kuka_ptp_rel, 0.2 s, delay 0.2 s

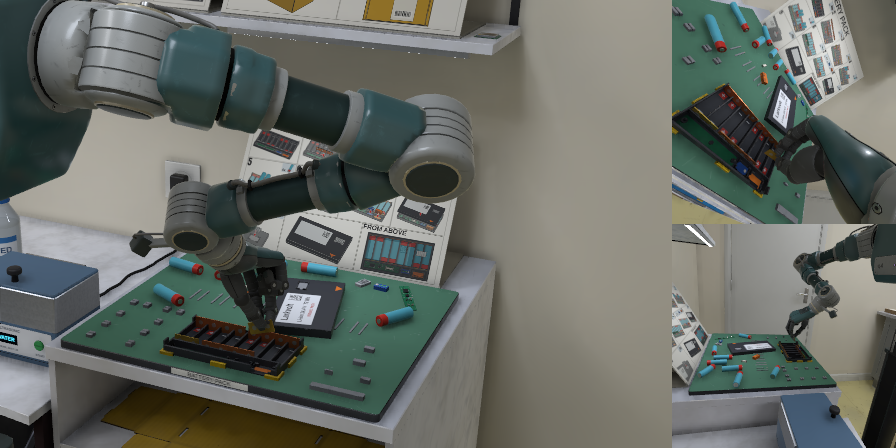R joints 65 56 -124 139 -2 -92 94, 329 -191 78, 7 -33 -94, 100 7 5, 0, tips 15 43 123, 23 55 124, 6 54 124, -10 43 56, -22 42 51. Torso joints 835. Base. Camera -780 -726 677, 88 34 -34, 37 -93 4

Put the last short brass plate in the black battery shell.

PTP_REL {A1 -1.68, A2 0.47, A3 0.70, A4 -0.77, A5 -1.37, A6 0.44, A7 -0.31}
